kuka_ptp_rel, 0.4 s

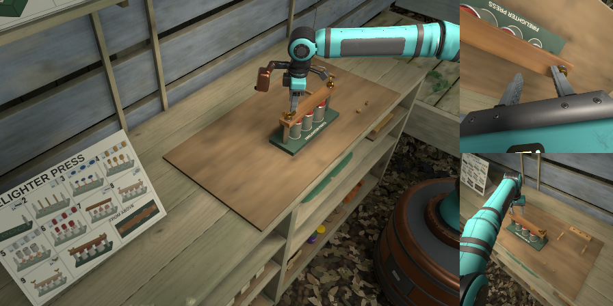R joints -15 13 84 0 82 -7, 772 187 173, 1 1 -100, -37 93 1, 52. Camera 513 1213 960, 31 -64 -70, -90 -44 0

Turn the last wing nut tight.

PTP_REL {A1 -2.10, A2 1.34, A3 -1.71, A4 -0.01, A5 0.39, A6 2.09}
GRIP(52.4)
